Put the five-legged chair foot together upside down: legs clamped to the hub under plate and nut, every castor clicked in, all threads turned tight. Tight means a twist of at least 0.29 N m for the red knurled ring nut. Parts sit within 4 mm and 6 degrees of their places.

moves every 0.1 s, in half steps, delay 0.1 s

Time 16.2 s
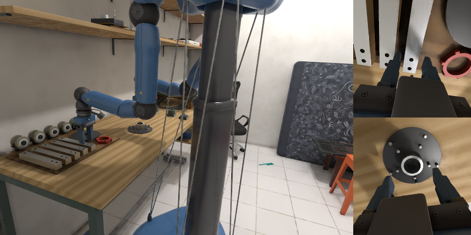C518 R448602576500600500550500587076e521549543 L396613489500600500535500594042e472561466

L500518500500498500500
L500536500
L501540502
L501536502
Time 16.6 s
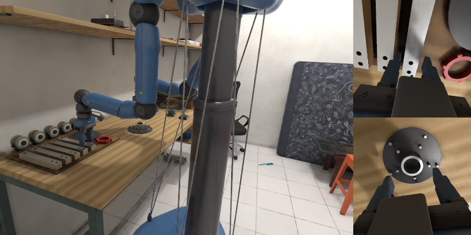C518 R448602577500600500550500587076e521549543 L396617489500600500534500594042e472561466

L500522500
hold
hold
hold
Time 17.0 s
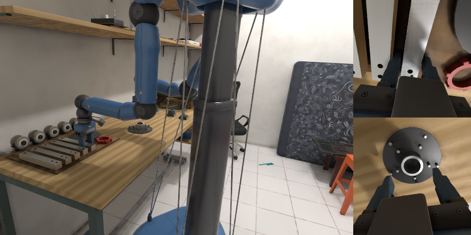C518 R448602576500600500550500587076e521549543 L396622490500600500534500594042e472561466

hold
hold
L502498499
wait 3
L500500500500498500460
L500500500500498500460
L500500500500500500460
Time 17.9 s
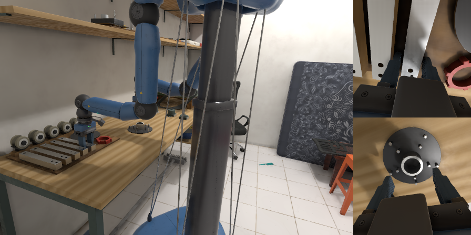C518 R448602576500600500550500587076e521549543 L396622489500600500534500594042e473561466

hold
L500500500500500500470
hold
R509498511 L500488500
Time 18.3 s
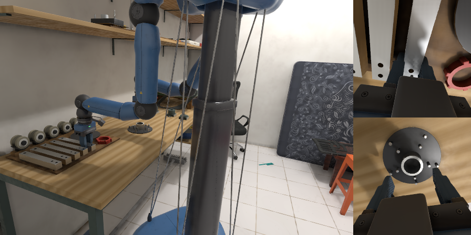C518 R448602576500600500550500587076e521549543 L396622490500600500534500594030e473561466

R524498529500504500500 L500466500
R542498548500510500500 L501442504
R561498564500512500500 L505422509
R570496572500514500500 L513426531501496502500
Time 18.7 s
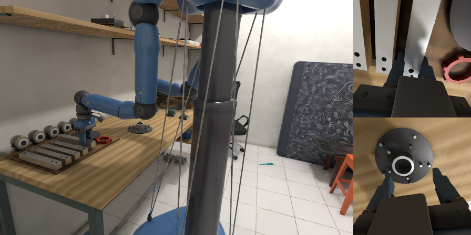C518 R453602582500600500553500585076e523550545 L396615490500600500534500594030e473561466

R575496573500516500500 L526448566501490502500
R577496571500516500500 L535472593500486500500
R580498569500516500500 L540486605500484500500
R583498564500514500500 L541494609503482500500
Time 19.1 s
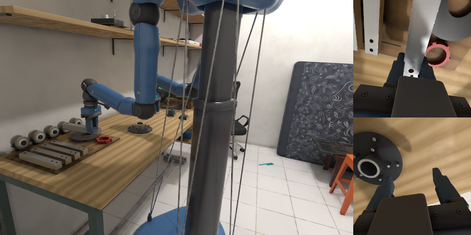C518 R469601598500600500562500578076e531552549 L402604503500600499527501596030e471561466

R588498560500514500500 L542496611503482500500
R593498553502516499500 L543496612501484502500
R595496549502518499500 L543496612501484502500
R597496542500516497500 L543496612503482500500
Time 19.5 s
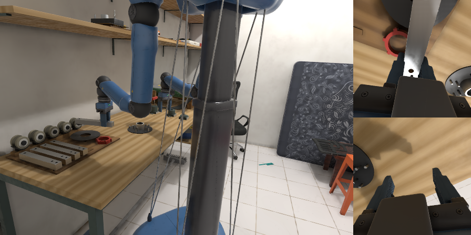C518 R488601612499600500571501571076e539554551 L411603527500600499514501599030e466560472

R599496538499516498500 L542496613503482500500
R600498534500516500500 L542496613501484502500
R601498528502518499500 L543494612501484502500
R603496521502518499500 L542500608504484502500
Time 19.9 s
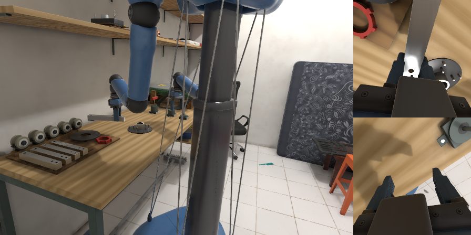C518 R510600621499600499579501561076e547556551 L420603551500600499501501600030e460558484

R605496515500516500500 L537510602504484502500
R606496509500516500500 L528526578501488502500
R605496505500518497500 L514546543501494502500
R604496497500518497500 L504556515
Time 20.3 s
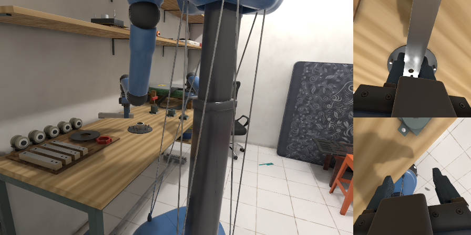C518 R536600625499600500587501549076e556557548 L429607574500600499490501599030e458553500

R605494489500518500500 L500550503
R604496482500518500500 L499532498
R604496479502518499500
R602496473500518497500 L500500500
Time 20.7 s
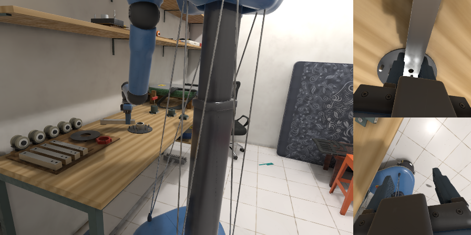C518 R557599623499600500593501537076e560558545 L429616575500600500489500599030e458553500

R600496467499520498500
R596498460499520498500
R594496454500520500500
R590496446500520500500
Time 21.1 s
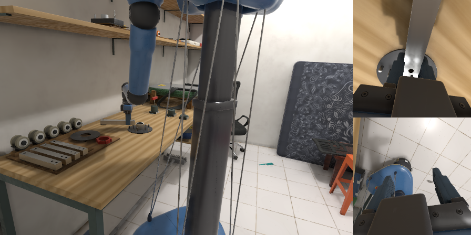C518 R581598614499600500598501521076e565560538 L429617575500600500489500599030e458553500

R588496440500520497500
R584496436500520497500
R576496432499520498500
R563496438499518498500
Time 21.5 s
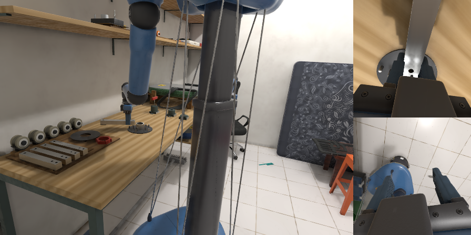C518 R601597601499600500600501506076e565560532 L429616575500600500489500599030e458553500

R546496455499512498500
R528498472499508498500
hold
R502500499
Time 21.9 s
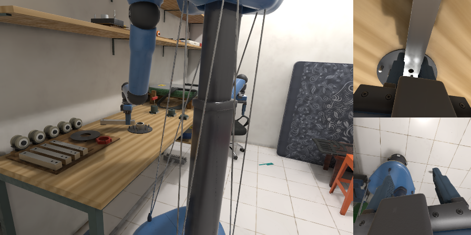C518 R609597592500600500600500498076e564560530 L429616575500600500489500599030e458553500

hold
hold
L500500500
L500504500
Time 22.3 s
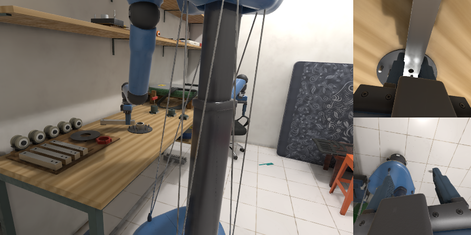C518 R609597592500600500600500497076e564560530 L429616575500600500489500599030e458553500

L500508500
L500510500
L500510500
L500508500
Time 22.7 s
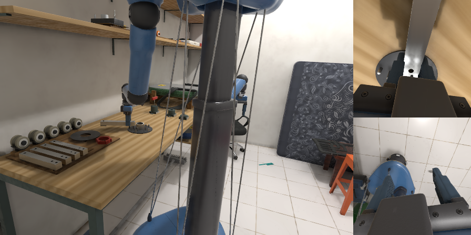C518 R609597592500600500600500497076e564560530 L429619575500600500489500599030e458553500

L500508500
L499508498
L500510497
L500510500
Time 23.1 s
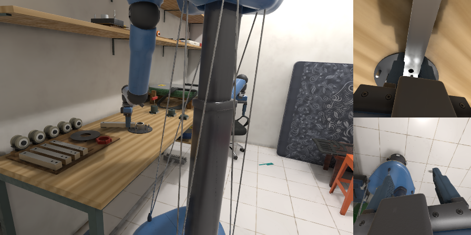C518 R609597592500600500600500497076e564560530 L429621575500600500489500599030e458553500

L500508500
L500508500
L502508499
L500504500
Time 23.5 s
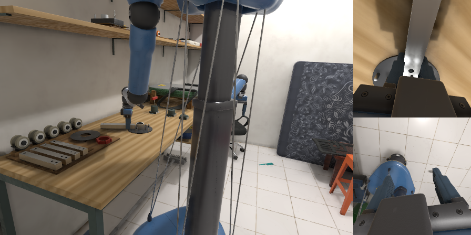C518 R609597592500600500600500497076e564560530 L429624575500600500489500599030e457553501

hold
hold
L500500500500500500512
hold
hold
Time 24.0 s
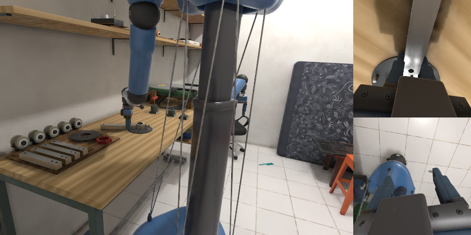C518 R609597592500600500600500497076e564560530 L429624575500600500489500599030e457553501

hold
hold
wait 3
L500478497
L500454497
